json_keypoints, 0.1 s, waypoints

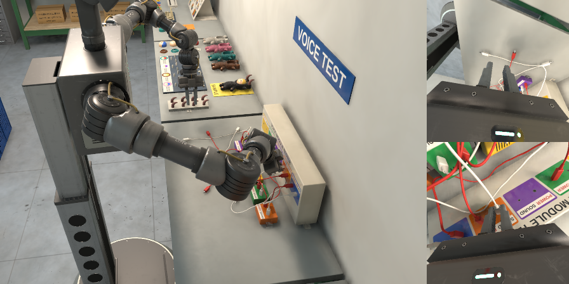R 647 -108 134, 57 29 -77, 4 93 38, 12. L 391 390 152, -2 -34 -94, 100 4 -3, 24. Base. Camera 179 -1137 1086, 16 78 -60, 98 -20 0
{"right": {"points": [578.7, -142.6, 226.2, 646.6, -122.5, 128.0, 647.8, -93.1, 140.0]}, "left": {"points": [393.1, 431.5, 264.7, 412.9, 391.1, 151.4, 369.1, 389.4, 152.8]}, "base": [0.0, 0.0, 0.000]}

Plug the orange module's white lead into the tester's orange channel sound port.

{"right": {"points": [575.9, -142.3, 227.4, 644.0, -116.6, 131.5, 644.7, -98.1, 139.0]}, "left": {"points": [392.3, 431.3, 264.8, 412.1, 390.8, 151.5, 368.4, 389.1, 152.9]}, "base": [-0.8, 0.0, -0.001]}
